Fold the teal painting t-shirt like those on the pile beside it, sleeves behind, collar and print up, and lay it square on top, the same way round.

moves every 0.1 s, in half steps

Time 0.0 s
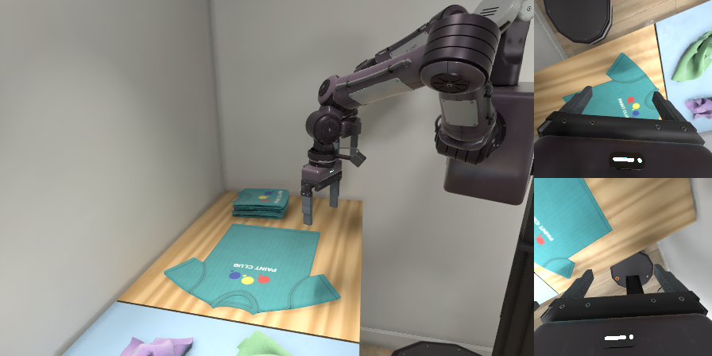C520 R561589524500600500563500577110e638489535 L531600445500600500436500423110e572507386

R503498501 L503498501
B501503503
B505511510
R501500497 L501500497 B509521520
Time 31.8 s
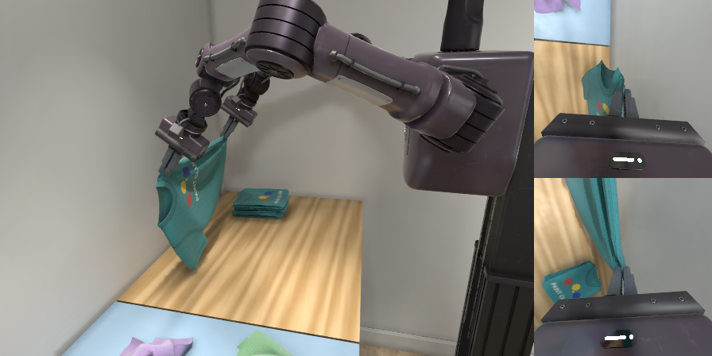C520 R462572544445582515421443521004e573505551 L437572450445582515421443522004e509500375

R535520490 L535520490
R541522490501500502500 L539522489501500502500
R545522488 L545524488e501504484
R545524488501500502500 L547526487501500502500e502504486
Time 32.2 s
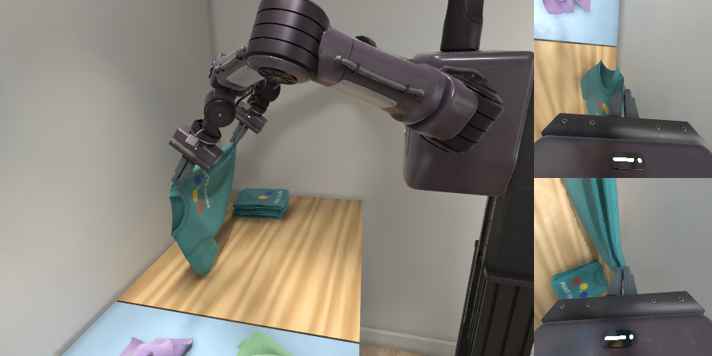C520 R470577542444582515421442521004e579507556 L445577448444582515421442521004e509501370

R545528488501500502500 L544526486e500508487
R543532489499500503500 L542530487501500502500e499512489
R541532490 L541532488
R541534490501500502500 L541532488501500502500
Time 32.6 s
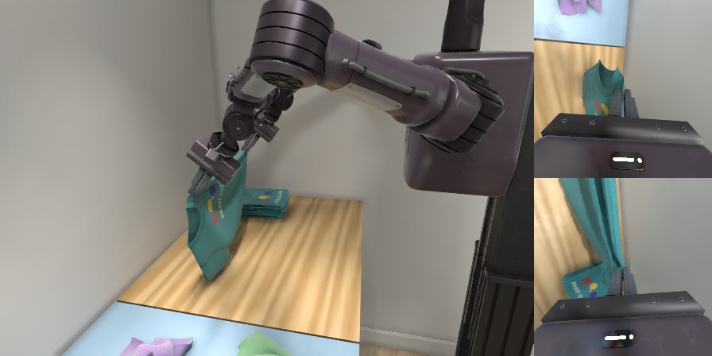C520 R480584539443581515422441521004e586511560 L454584445443581516422441521004e510503366

R541532488e518510511 L541534488
R541534488502500504500e515508509 L541534488499500503500
R539534489e516516510 L540536491500500504500
R540536491501500502500e516520510 L540536491
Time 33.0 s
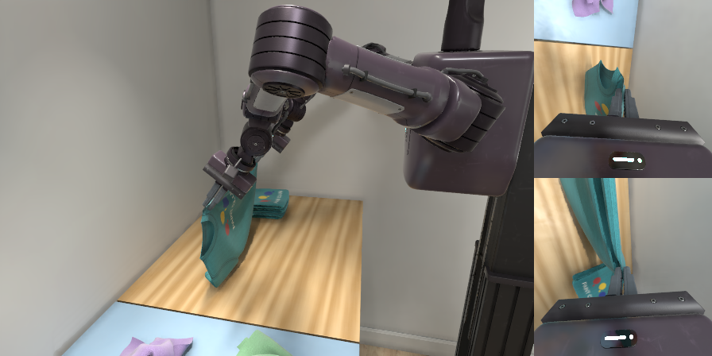C520 R488592537441580516423439521004e591513563 L463592443441579516423439521004e509505365

R540536491e515518509 L539536489501500502500
R539536489501500502500e515518509 L539536489
R537534490e515520509 L539534489501500502500
R539536489501500502500e514516507 L539536489
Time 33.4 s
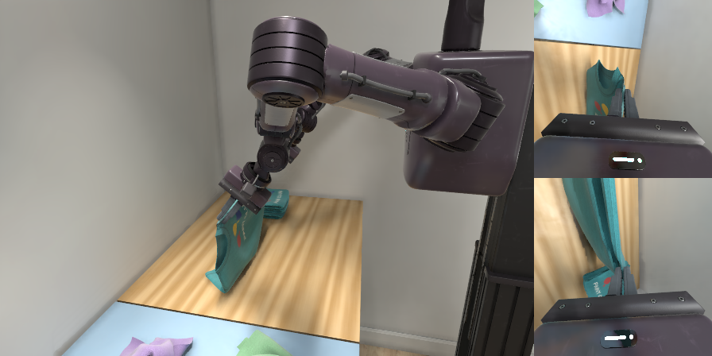C520 R497600535441579516424439520004e595518565 L471600441441579516424438521004e508508364

R539536489500500504500 L539536489501500502500
R539534489 L537534490502500504500
R538536491501500502500 L539536489e491538500
R537536490501500502500e520532506 L539538489501500502500e490544498
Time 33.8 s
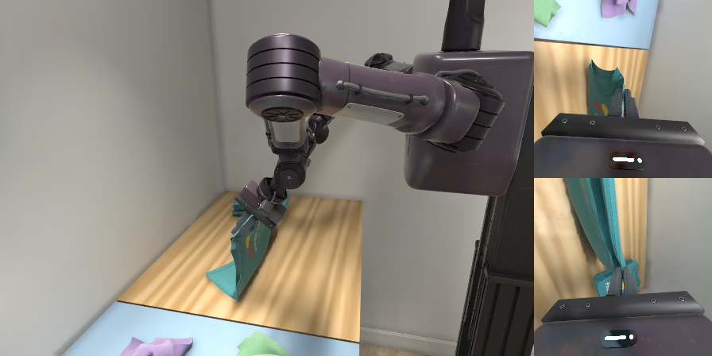C520 R504608533439578516425437520004e600522567 L478608439439578516425437520004e507514365

R539536489501500502500e524536509 L537538490501500502500
R538536491501500502500e523530507 L537536490
R537536490e524528504 L539536489501500502500e494534505
R539536489501500502500e521526503 L539536489e494546496
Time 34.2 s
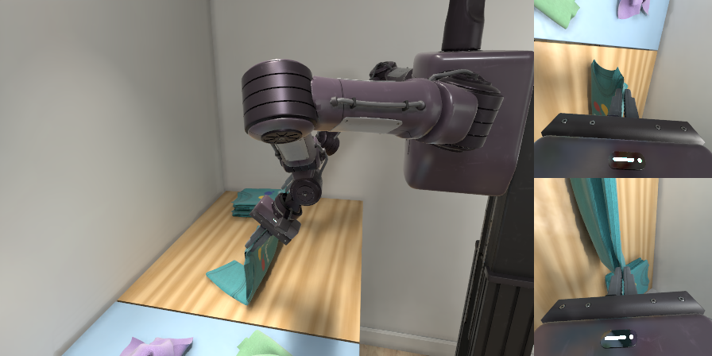C520 R512616531439577516425437520004e606529568 L486616437439577517425436520004e505521366

R539536489e523524503 L537536490e497544499
R537536490501500502500e525526502 L537536490e495532509
R537536490e521522502 L539536489
R537536490e519520502 L539536489
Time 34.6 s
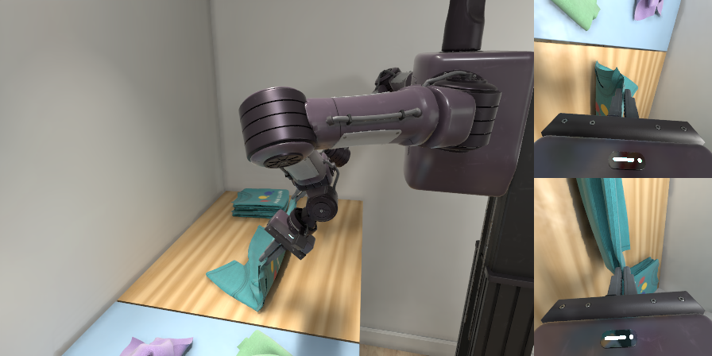C520 R521626528438577517426436520003e611534569 L496626434438577517426436520004e504529367

R537536490e517522499 L539538489
R537536490e517522499 L537538490
R537536490e516524497 L537536490
R537536490e516526497 L537536490
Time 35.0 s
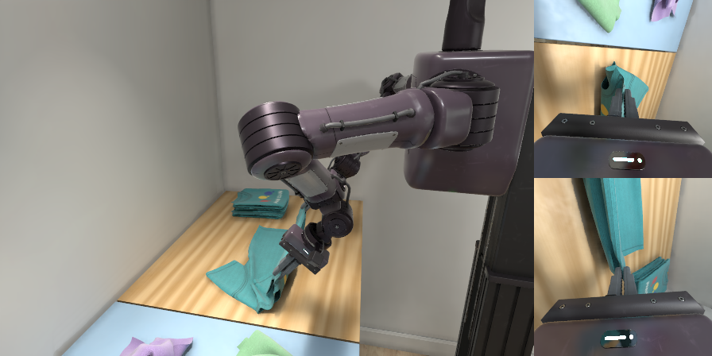C520 R529634526438577517426436520003e616539568 L504634432438577517426436520004e503535371

R539536489e512524497 L539536489
R539536489e507522497 L539534489
R539536489e500522496 L539534489
R539534489e502524495 L539536489
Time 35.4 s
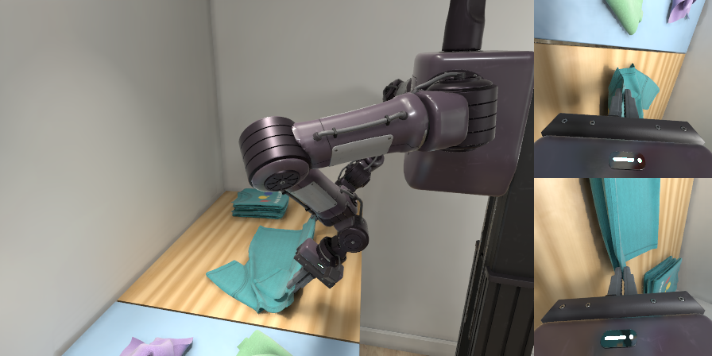C520 R537643524438577517426436520003e618544567 L512643430438577517426436520004e503541376

R537534490e502524495 L537536490
R537532490e502524495 L535532490
R534528489e506526493 L535526490
R531522490 L531522490
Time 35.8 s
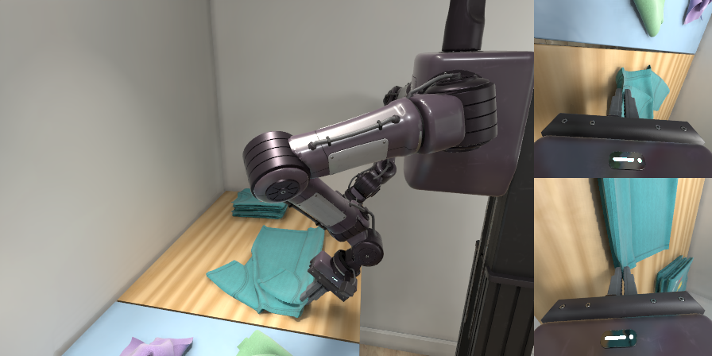C520 R545650522438577517426436520003e619550566 L520650428438577517426436520004e504548381

R527518492 L527520492
R523514492 L523516492
R521510493 L521510493
R517508494e507510497 L517506494
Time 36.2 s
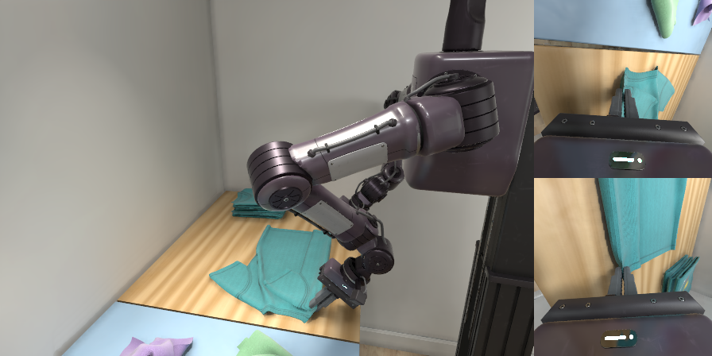C520 R550654520438577516426436520003e619552565 L525654427438577517426436520004e505552384

R514506496e512508497 L514506496
L507504497
L504500498
R501498497
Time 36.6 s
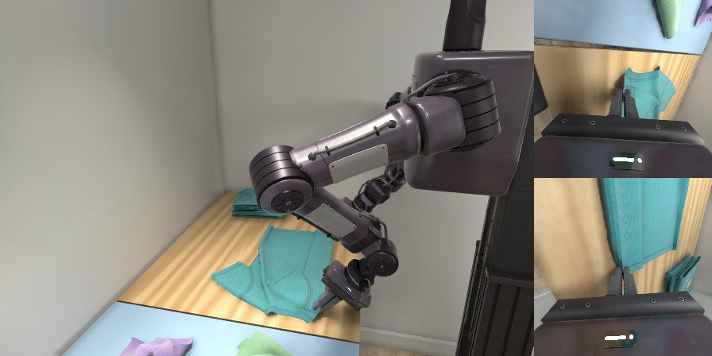C520 R552654520438577517426436520004e621554565 L527655426438577517426436520004e505554384

hold
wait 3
R499500498
hold
hold
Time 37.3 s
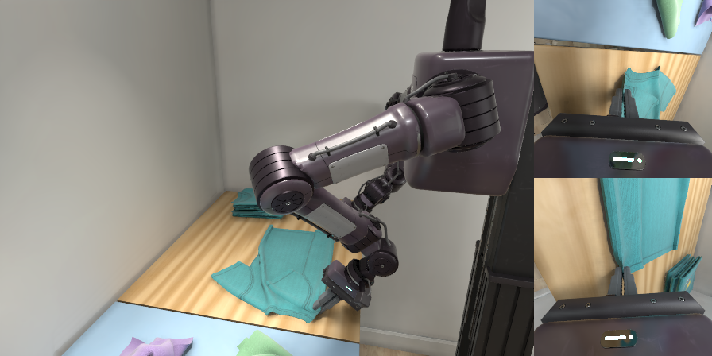C520 R552655520438577517426436520004e620554565 L527655426438577517426436520004e505554384

hold
R501496497500500500510 L501498497498500501510
R501494497500500500514 L501496497498500501513
R501492497 L501494497
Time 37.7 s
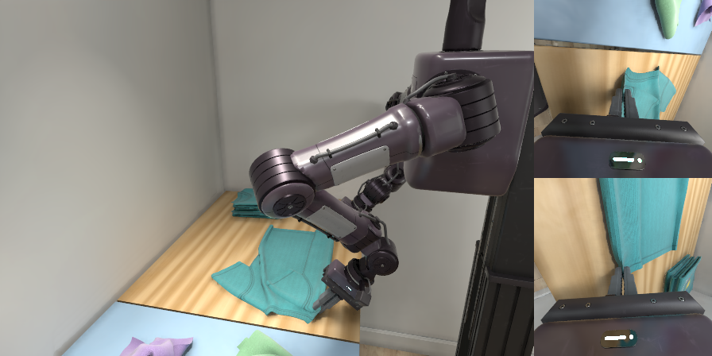C520 R552654520438577517426436520003e621553565 L527654426438577516426436520004e506555383

R502492499500500500519 L502492499503500501518
R502494499 L502492499
R503494497 L504494498
R505494496 L505496496
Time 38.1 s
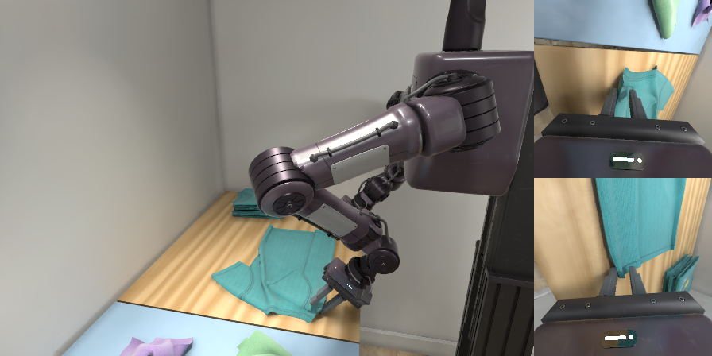C520 R552653520438577516426436520022e621552565 L527653426438577517426436520022e505554382

R507494497 L507494497
R511490495 L511490495
R515484495 L515486495
R520480495 L517480494499500498500
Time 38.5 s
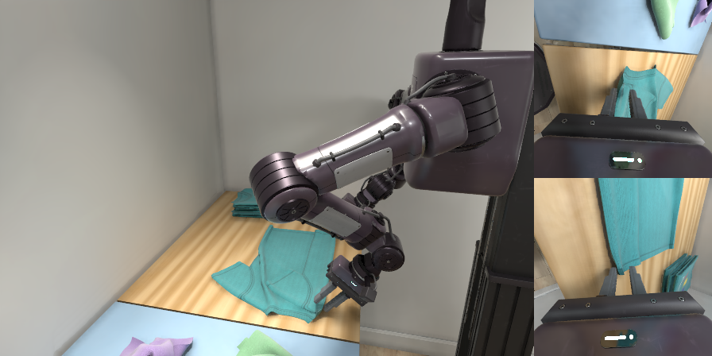C520 R554651519438577516426436520022e623551565 L529651426438577517426436520022e506555379

R521476493500500496500 L521476493498500496500e513514452
R519472493498500492500 L521472493498500492500e518512443
R515472495498500490500 L515472495498500490500e518506439
R511482495 L507484497
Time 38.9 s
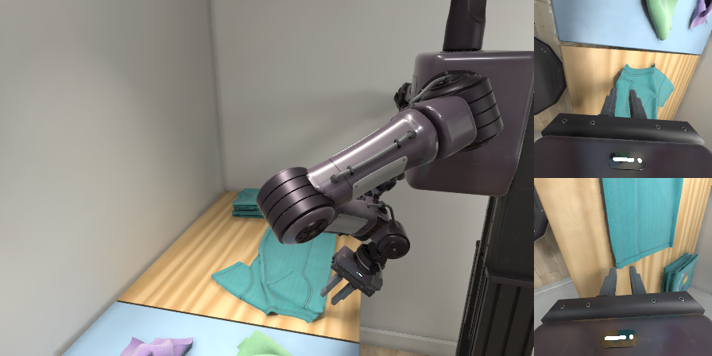C520 R558645518443580515422441521022e628546566 L533645424443581515422441521022e510557367

L504496498499500498500
hold
hold
hold
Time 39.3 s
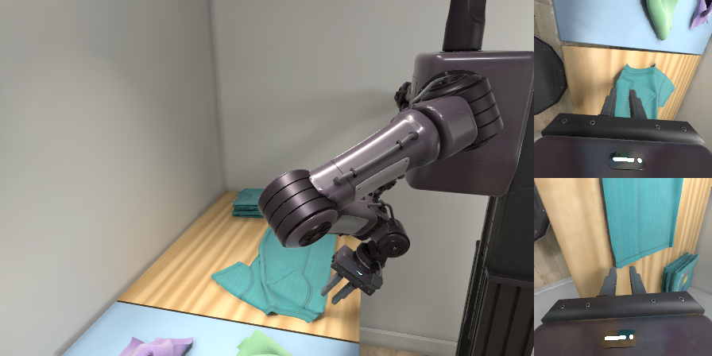C520 R558644518443581515422441521022e628545566 L533645424443581515422441521022e511558365

hold
R499492498498500496518 L499490498500500496518
R497486499499500494500 L498480501498500492500
R497480499498500492500 L496474502498500490500
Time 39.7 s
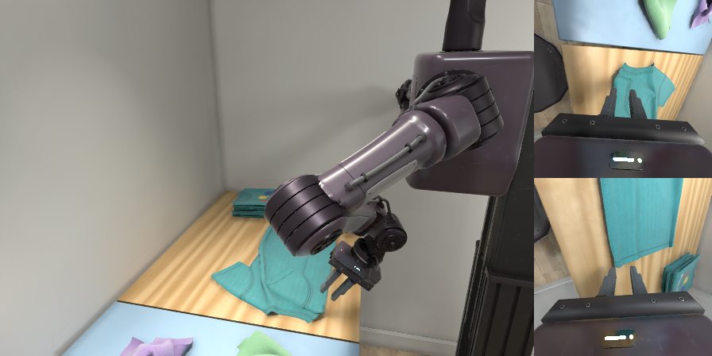C520 R558643518446583515420444521032e630543566 L533642425447583514419445522027e513558359

R495474498498500490500 L495470503499500487500
R495476498498500492500 L494472505499500489500
R495484498497500495500 L494482507499502494500
R496490502497500495500 L491488504500500496500
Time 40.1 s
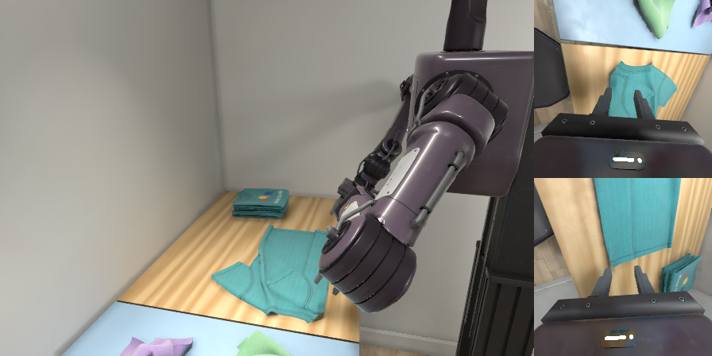C520 R556639518450585513418448522040e632539566 L531638425453587513416451523040e529565341

R495490503497500495500 L490488507500500496500
R496490500499500494500 L493488514500502496500e572538474
R497488499499500494500 L493488508500502496500e580538478
R496490500497500495500 L486488498498500496500e594544485
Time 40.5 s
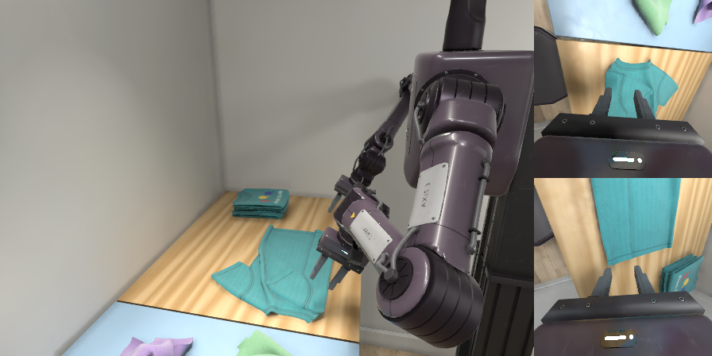C520 R555636519454588512415452523040e631538567 L529635427457590513414455524040e546573335

R489492501497500495500 L480490500498500496500e616558504
R486494502498500492500 L477492506497498495500e628570529
R486494504498500492500 L476494505497498493500e625570552
R485494505498500492500 L475494507497498493500e605560571
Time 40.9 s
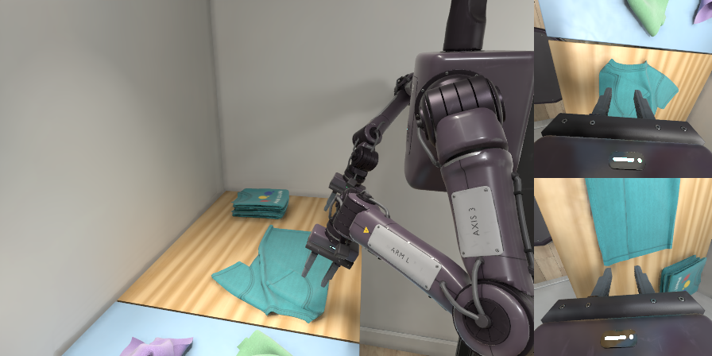C520 R551635520459590511413457524040e627539567 L524634428462592510411461524040e574588340

R478494506499500489500 L467492515497498493500e589560598
R467492509498500486500 L454490525498500490500e568560623
R459490510495500485500 L446492531497500488500
R450492512495500485500 L437492540497500488500
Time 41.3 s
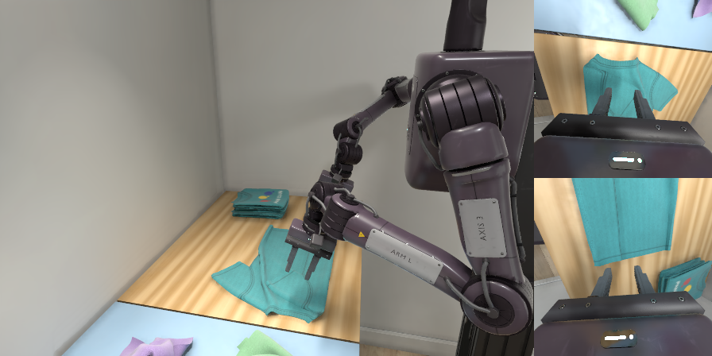C520 R543633522468594508409467525040e616541568 L514633434471595508408470525040e590600366

R444492513497500484500 L431492547497500488500
R441492512497500484500 L431494547497500488500
R442496509497500484500e427500490 L434496544497500488500
R445498510498500486500 L437498540497500488500
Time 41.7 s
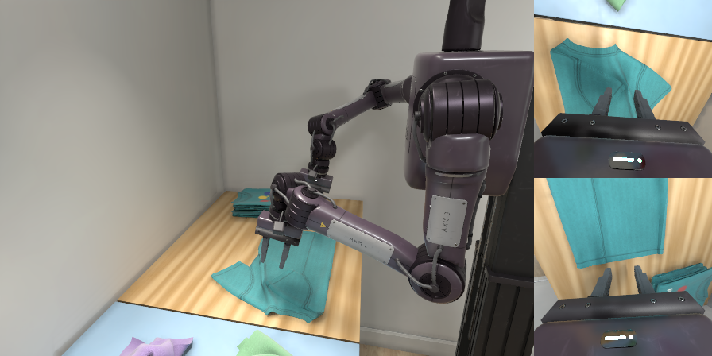C520 R530632525480598505406479526040e601542566 L498632445481598505405480526040e579605391

R448500511499500487500 L437500540498500490500
R448506511497500488500 L439504544498500490500
R446512512497500488500 L437508544498500490500
R446518512497500488500 L437512544498500492500
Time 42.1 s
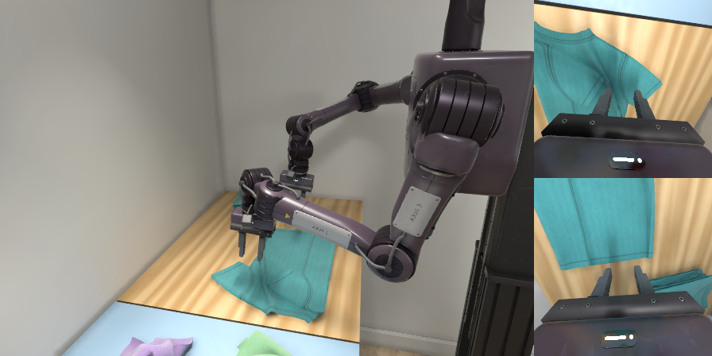C520 R519634528488599503404488526040e588543562 L486634454488599503404488526040e562602403

R448520511497500488500 L438516542498500492500
R451520509498500490500 L441518534498500492500
R457524507499500494500 L446522527498498492500
R466528507500500496500 L454526519499498494500
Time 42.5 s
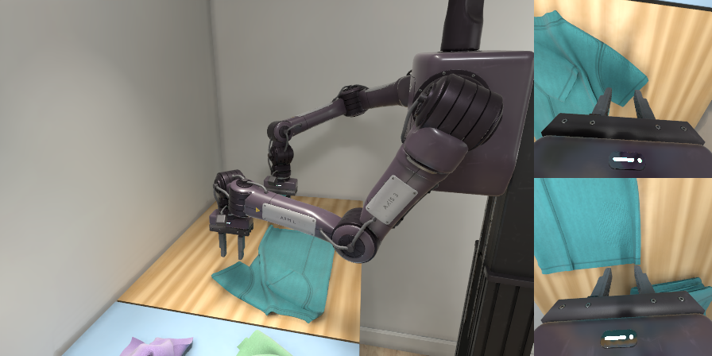C520 R507640531497600500404497526040e575546556 L471639463497600500403497526040e546595410

R472530506500500496500 L461528511500500496500
R478528506500500496500 L471532504501500497500
R486526502 L478534501501500497500
R491520500500500500500 L485526500
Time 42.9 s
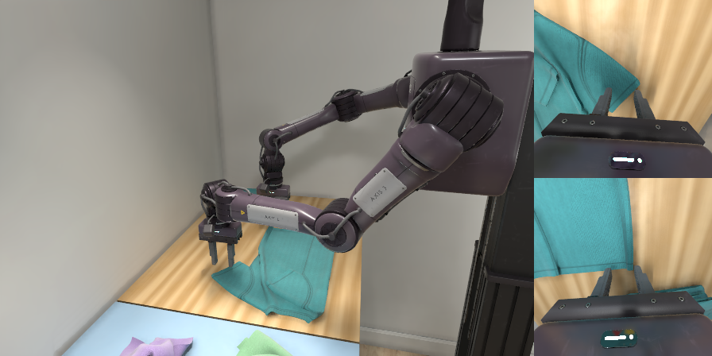C520 R502647532500600500403500526040e569549550 L464647465500600500403500526040e538589412

R496512500 L491516500500500500500
R497504499
R501500497 L502500499
hold
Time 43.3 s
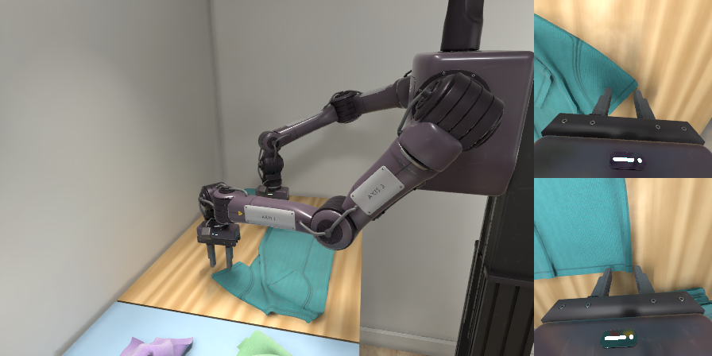C520 R502648533500600500404500526040e568550549 L463648465500600500403500526040e536588412

hold
R500506500499500498500 L502506495
R500514500 L501514493
R499520498501500497500 L500520491
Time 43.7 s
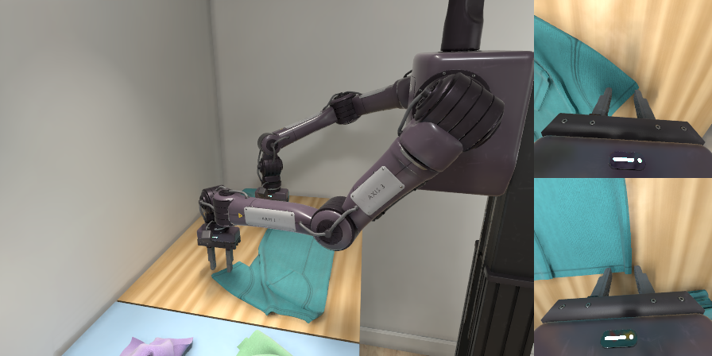C520 R501651533501600499404501526040e567551548 L463651465500600500403500526040e536588412

R500520500501500497500 L499520494
R499520498499500498500 L502520495
R502518499 L502518495
R502514499 L503514497
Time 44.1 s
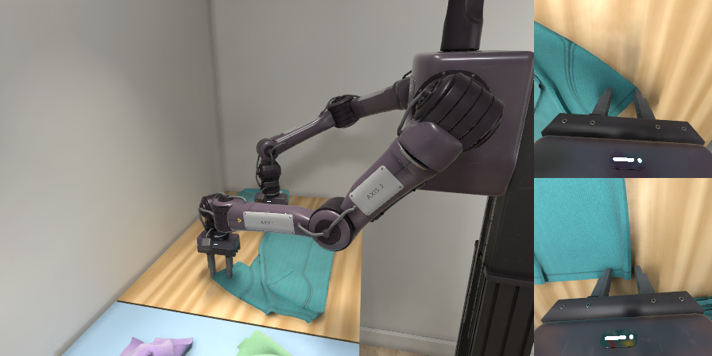C520 R501656533503600499404503526040e565553545 L463656464500600500403500526040e535588411

R502510499 L502510499
R503506497 L502508499
R503504497
L503506497
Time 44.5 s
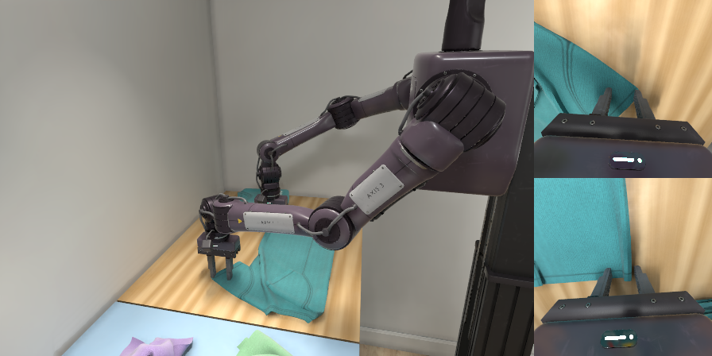C520 R501657533502600499404502526040e565554544 L463656464500600500403500526040e534587411

hold
hold
R502502499500500500495 L504506498499500498494
hold
L503506497500500500500
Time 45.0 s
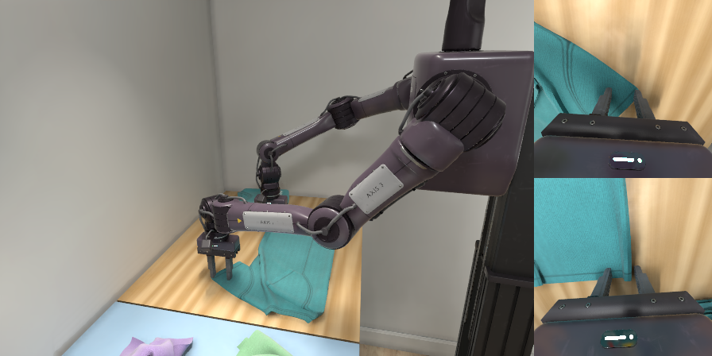C520 R501657533503600499404503526041e564554544 L463656464500600500403500526040e534587411

hold
hold
R502502499500500500497
hold
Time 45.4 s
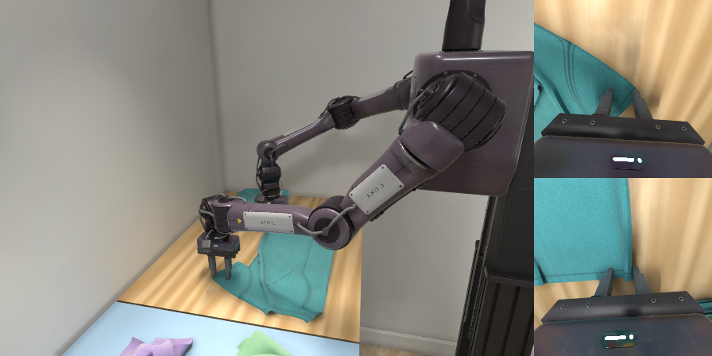C520 R501657533503600499404503526033e564554544 L463656464500600500403500526034e534587411

hold
R499502498501500502497 L504506498500500500495
hold
hold
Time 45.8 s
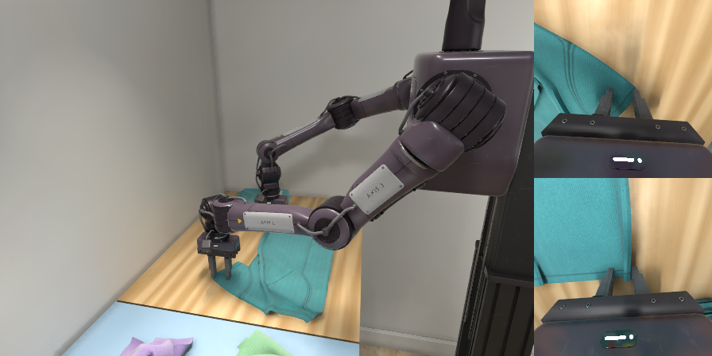C520 R501657533503600499404503526030e564554544 L463656464499600500403499526030e534587411

hold
R502502499500500500494 L503506497499500498495
hold
hold
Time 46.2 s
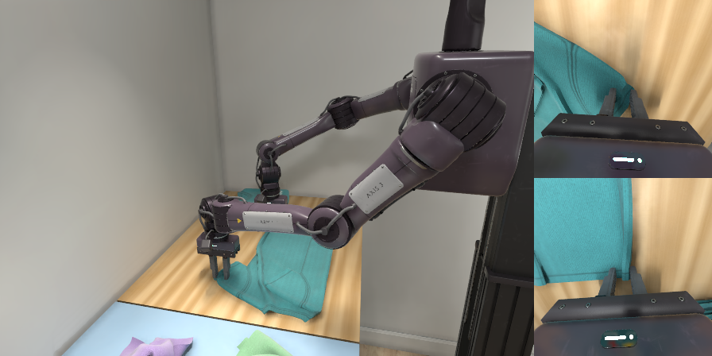C520 R501657533503600499404503526024e564554544 L463656464500600500403500526025e534587411

R502504499501500502495 L505506497500500500494
hold
hold
hold
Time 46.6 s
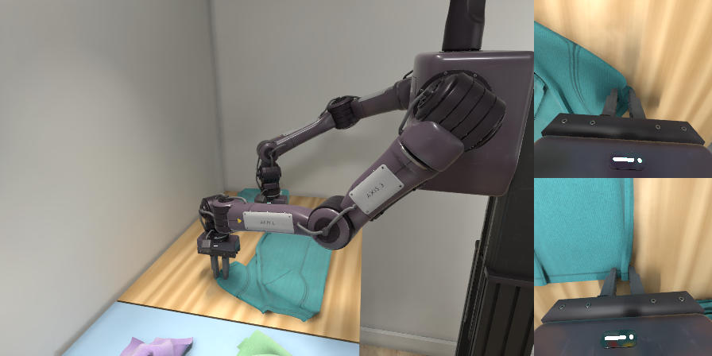C520 R501657533503600499403503526020e564554544 L463656464500600500403500526019e534587411

R502504499500500500494 L505506496499500498495
hold
hold
hold
R500504500501500502495 L503506497500500500495
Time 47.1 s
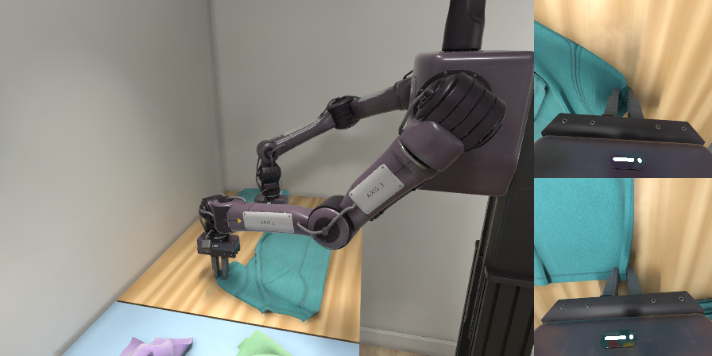C520 R501657533503600499403503526014e564554544 L463656464500600500403500526014e534587411

hold
hold
hold
R502504499500500500497 L503506497499500498497
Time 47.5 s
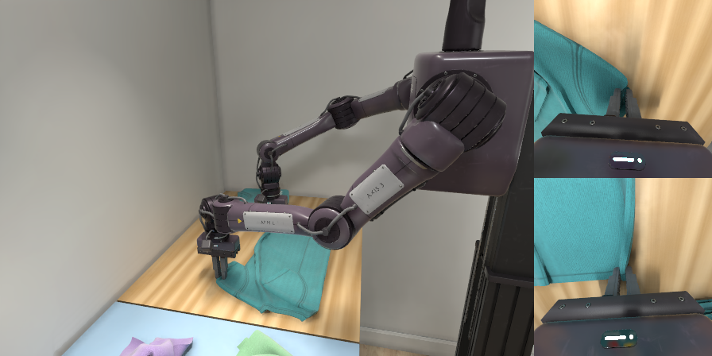C520 R501657533503600499403503526006e564554544 L463656464500600500403500526004e534587411

hold
R501504497 L504506498500500500503
hold
L505506496500500500495
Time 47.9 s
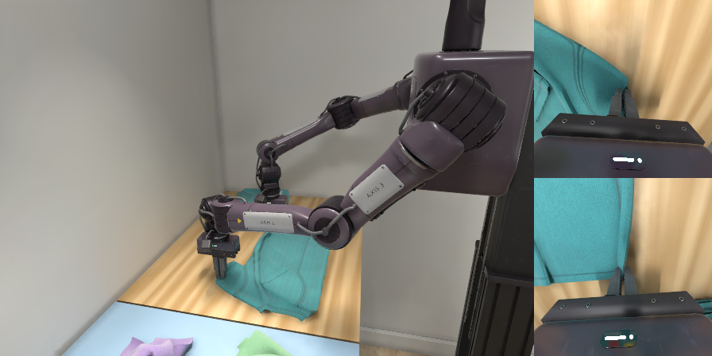C520 R501657533503600499403503526005e564554544 L463656464500600500403500526004e534587411

hold
hold
hold
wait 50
R502500499 L504500498
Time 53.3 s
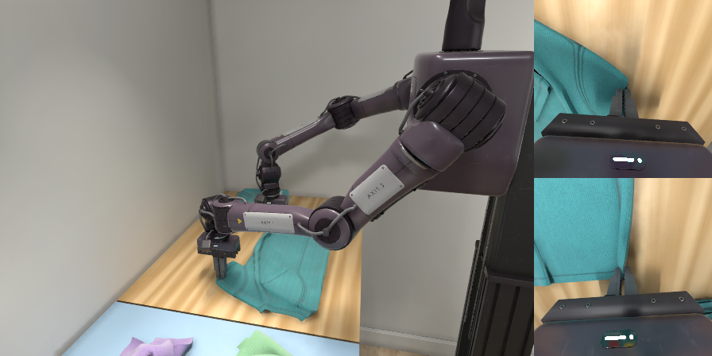C520 R501657533503600499403503526005e564554544 L463656464500600500403499526003e534587411

R501496497501500502500 L503494497500500500500
R501494497502500504495 L503486497499500503500
R504490498501500506500 L505478497500500504500
R506488499501500506500 L507472497503500505500
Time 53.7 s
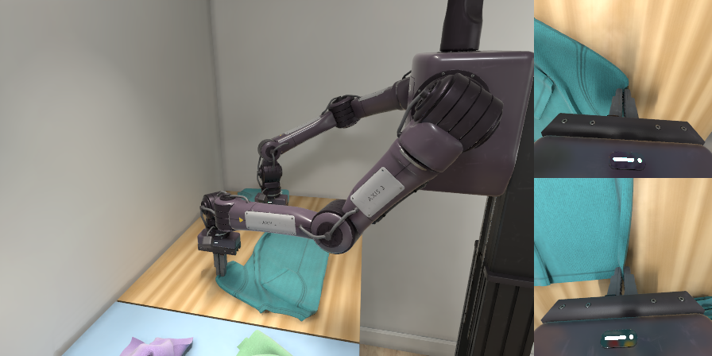C520 R501655533500600500403500526004e566553546 L463653464497600500403497526003e536589410

R505486497501500506500 L509468496503500505500
R503486497503500507500e507488510 L511466495502500508500
R504486498503500507500 L511464495502500508500
R507484497502500508500 L515462493502500508500
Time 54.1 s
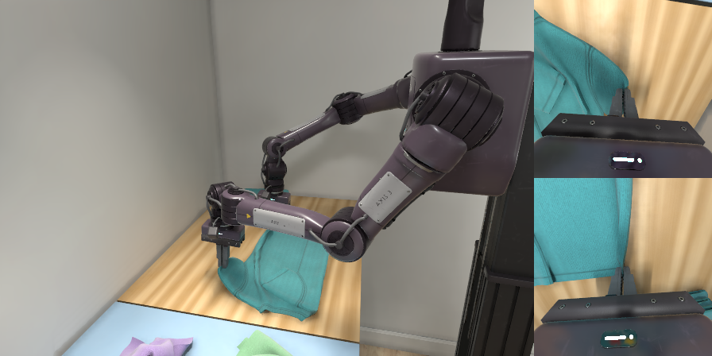C520 R502653533494600502404494526003e569551550 L465645463492600502404491526003e541593408

R507482497502500510500 L521460493502500508500
R509484496502500510500 L524462491503500507500
R509484496502500510500 L524464491503500507500
R510486498502500510500 L527466492502500508500
